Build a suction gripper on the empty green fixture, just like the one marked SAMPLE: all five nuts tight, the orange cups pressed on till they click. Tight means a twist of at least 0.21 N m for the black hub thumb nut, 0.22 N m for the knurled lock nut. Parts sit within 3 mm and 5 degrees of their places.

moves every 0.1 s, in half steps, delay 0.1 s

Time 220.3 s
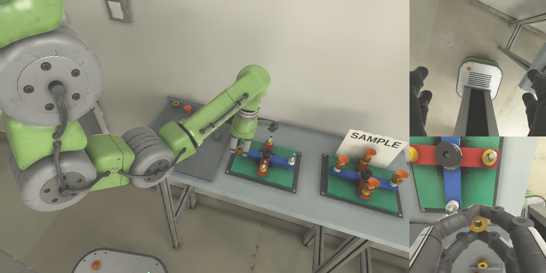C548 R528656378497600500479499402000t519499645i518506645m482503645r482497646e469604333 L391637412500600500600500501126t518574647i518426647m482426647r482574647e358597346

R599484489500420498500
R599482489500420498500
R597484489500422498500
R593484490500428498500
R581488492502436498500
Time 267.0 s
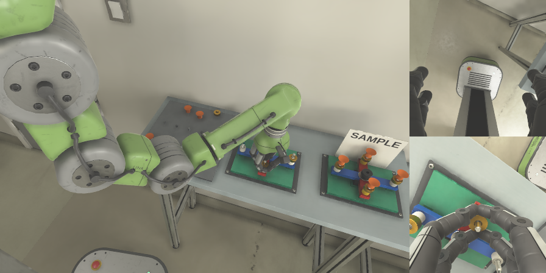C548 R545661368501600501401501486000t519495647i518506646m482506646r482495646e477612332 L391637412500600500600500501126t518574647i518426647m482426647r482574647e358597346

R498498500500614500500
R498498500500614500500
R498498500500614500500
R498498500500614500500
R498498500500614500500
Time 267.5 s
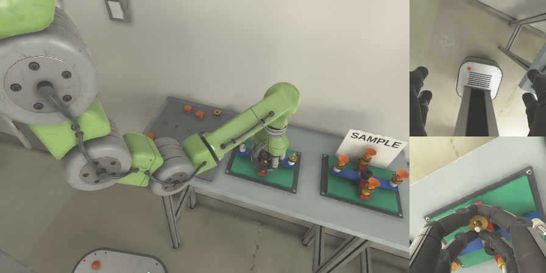C548 R545661368501600500436501577000t519495647i518506646m482506646r482495646e477614333 L391637412500600500600500501126t518574647i518426647m482426647r482574647e358597346

R498498500500614500500
R498498498500614500500
R498498498500614500500
R498498498500614500500
R498498500500614500500
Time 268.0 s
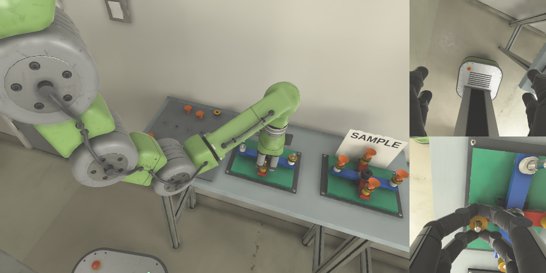C548 R544661368500600499531501595000t519495647i518506646m482506646r482495646e478616333 L391637412500600500600500501126t518574647i518426647m482426647r482574647e358597346

R498498498500614498500
R498498498500614498500
R498498500500614500500
R498500500500614500500m500483492
R498498498500614500500t499506496i500489495m500489495r500510495
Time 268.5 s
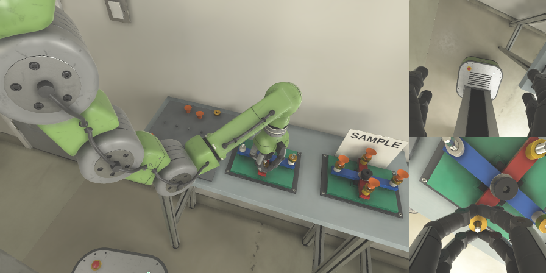C548 R545661368499600499599501513000t519495647i518506646m482506646r482495646e479617334 L391637412500600500600500501126t518574647i518426647m482426647r482574647e358597346

R498498498500606500500t499497498i500501498m500501498r500499498
R498500498500568500500t499491500i500509500m500509500r500491500
R498498500500528498500t500491500m500509500r500490500
Rt500493501i500510501m500509501r500490501
Ri500505501m500504501
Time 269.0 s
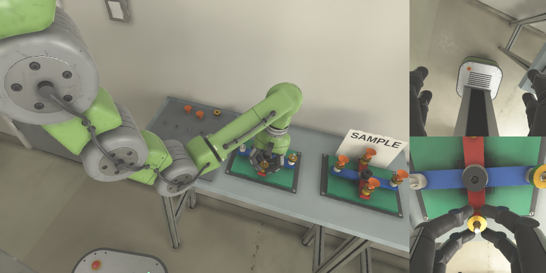C548 R545662368499600499593501463013t518485646i518514646m482514646r482485646e479617333 L391637412500600500600500501126t518574647i518426647m482426647r482574647e358597346

R496498497500492500500i500502500r500499500
R498498498500454500500r500501500
R498498498500414500500
R498498500500390500500
R496498499500386500500
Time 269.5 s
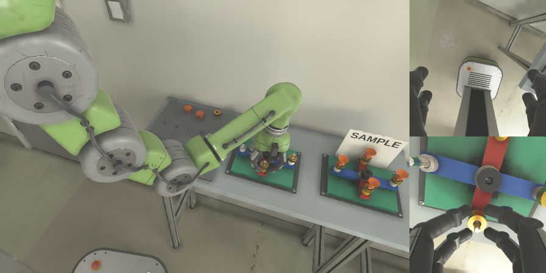C548 R545661368499600499600501503016t518484647i518516646m482516647r482484646e479617333 L391637412500600500600500501126t518574647i518426647m482426647r482574647e358597346

R496498497500386500500
R498498498500386500500
R498498498500386500500
R498498500500386500500
R498498500500386500500
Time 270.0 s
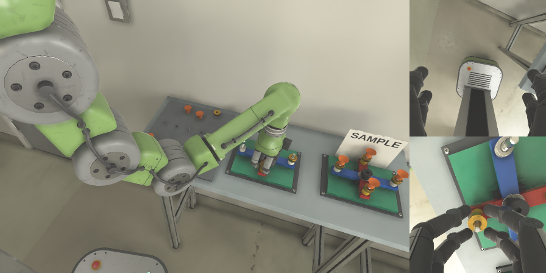C548 R545661368501600499550501587016t518484647i518516646m482516647r482485646e478616333 L391637412500600500600500501126t518574647i518426647m482426647r482574647e358597346

R496498499500388500500
R498498498500388500500
R498498498500386500500
R498498498500386500500
R496498497500386500500
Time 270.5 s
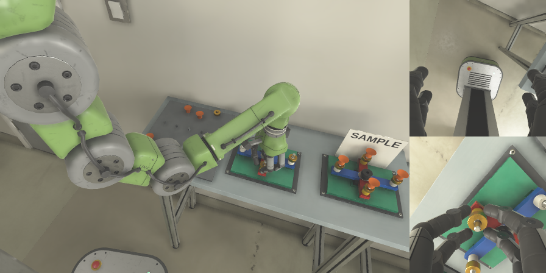C548 R545661368501600500453501588016t518484647i518516646m482516647r482485646e477615333 L391637412500600500600500501126t518574647i518426647m482426647r482574647e358597346

R496498497500386500500
R498498500500386500500
R498498500500386500500
R498496498500386500500
R498498498500388500500
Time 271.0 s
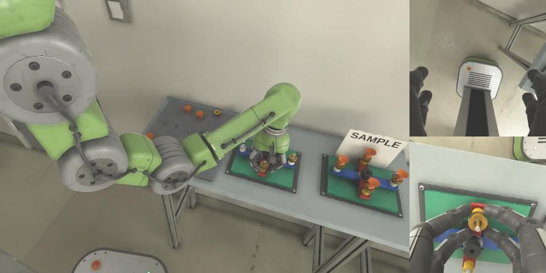C548 R545661368500600501400500506016t518484647i518516646m482516647r482485646e477613332 L391637412500600500600500501126t518574647i518426647m482426647r482574647e358597346

R498498498500388500500
R498498498502386500500
R496498497502386500500
R496498499500386498500
R498496500500386498500
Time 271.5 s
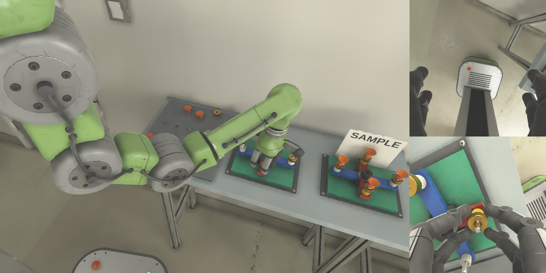C548 R544661368499600501442500419016t518484647i518516646m482516647r482485646e477611332 L391637412500600500600500501126t518574647i518426647m482426647r482574647e358597346

R498498498500386500500
R498498498500386500500t500503500i500498501m500496500r500502501
R498498498500388500500t500505500i500496501m500494500r500504501
R498498500500388500500t500505500r500505500
R498498500502386500500t500505500i500494500m500494500r500506500
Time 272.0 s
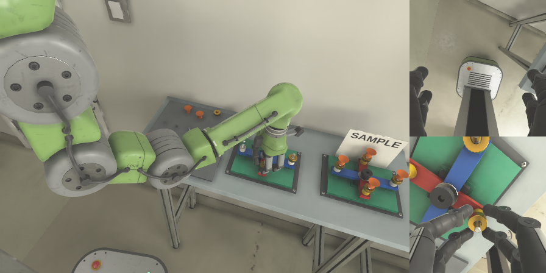C548 R544661368499600500538500407010t518488647i518514647m482512647r482487647e477608332 L391637412500600500600500501126t518574647i518426647m482426647r482574647e358597346

R498498500502400500500t500505500i500494500m500494500r500506500
R496498497500476500500t500505500i500494500m500494500r500506500
R498498498500558500500t500501500i500498499m500498499r500502499
R498498498500604500500t500505498i500491496m500491496r500509496
R498498498500614500500t500510495i500486493m500485492r500514493
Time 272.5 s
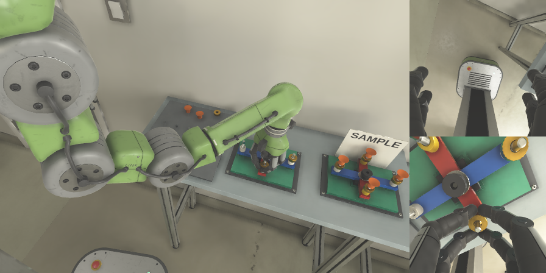C548 R544661368499600500557501418000t519492647i518508647m482508648r482493647e477606332 L391637412500600500600500501126t518574647i518426647m482426647r482574647e358597346

R498498500500612500500t500513493i500482491m500480490r500518491
R498496500500612498500t500512494i500484492m500481491
R498496500500614498500r500516492
R498496498500614500500
R498498498500612500500
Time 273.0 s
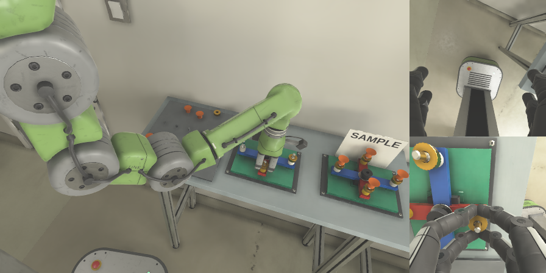C548 R544662368500600501452501413000t519494646i518505646m482506647r482495646e477610332 L391637412500600500600500501126t518574647i518426647m482426647r482574647e358597346

R498498500500612500500
R498496500500614500500
R498496500500614500500
R498498498500612500500
R498498498500612500500
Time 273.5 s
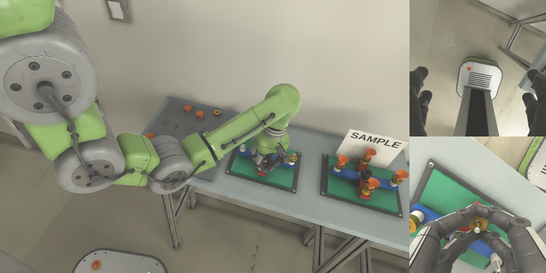C548 R544662368500600501401501484000t519496645i518502645m482504646r482497645e477612332 L391637412500600500600500501126t518574647i518426647m482426647r482574647e358597346

R498498500500614500500
R498498500500614500500
R498498498500612500500
R498498498500612500500
R498498500500612500500
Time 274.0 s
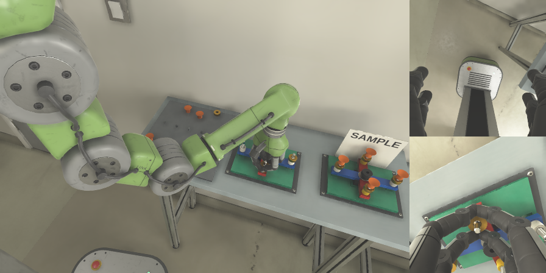C548 R545662368501600500441501581000t519496645i518502645m482504647r482498645e477615332 L391637412500600500600500501126t518574647i518426647m482426647r482574647e358597346

R498498500500614500500
R498498498500614500500
R498498498500612500500i500488494
R498498498500612500500
R498498498500612500500
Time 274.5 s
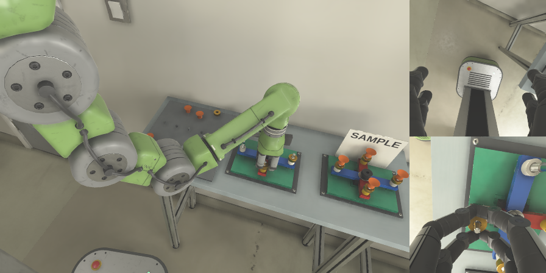C548 R545662368501600499527501596000t519496645i518502645m482504647r482497645e478616333 L391637412500600500600500501126t518574647i518426647m482426647r482574647e358597346

R498498498500614500500
R496498497500614500500
R496498499500614500500
R498498500500612498500
R498498500500612500500t499505497i500494496m500490494r500507496
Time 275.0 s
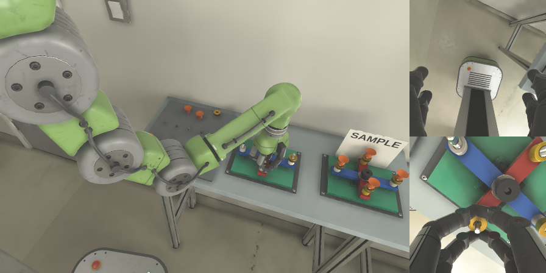C548 R545662368499600499598501518000t519496645i518502645m482504646r482498645e479617333 L391637412500600500600500501126t518574647i518426647m482426647r482574647e358597346

R496498499500606500500t499496500i500505500m500502498r500496500
R496498497500568500500t499490501i500512502m500511500r500488502
R498496498500528498500t499488502i500514503m500512501r500486502
Rt499490502i500514503m500512502r500486503
Rt500496500i500509501m500506501r500491501
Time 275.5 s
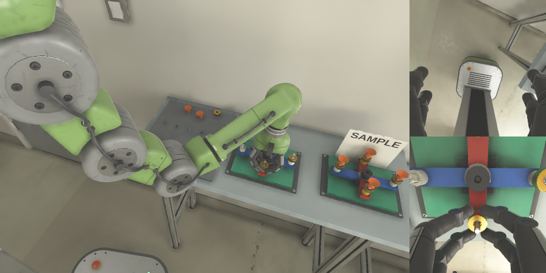C548 R545662368499600499595501468011t518486647i518513646m482513646r482487646e479617333 L391637412500600500600500501126t518574647i518426647m482426647r482574647e358597346

R498498500500492500500t500499500i500502500m500501500r500498500
R498498500500456500500t500501500i500499500r500501500
R498498500500416500500t500501500i500498500
R496498497500394500500r500502500
R496500497500390500500
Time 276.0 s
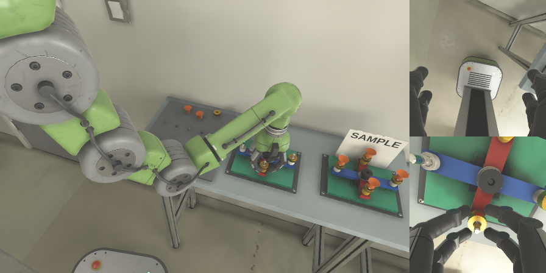C548 R544662368500600499599501517016t518484647i518516647m482516646r482484647e478617333 L391637412500600500600500501126t518574647i518426647m482426647r482574647e358597346

R498498500500390500500
R498498500500390500500
R498498498500390500500
R498498498500390500500
R496498497500390500500
